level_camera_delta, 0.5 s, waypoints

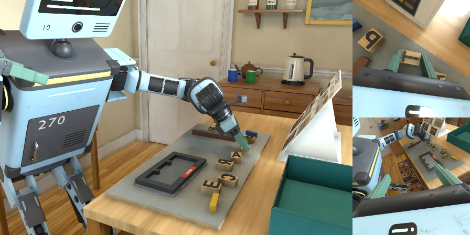R -306 96 623, 59 41 69, 73 9 -68, 110. L 240 384 957, 62 78 -4, -7 1 -100, 47. Base. Camera 426, 0 29 96, 100 -1 0

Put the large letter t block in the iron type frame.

L491459494500511500489 B500500500
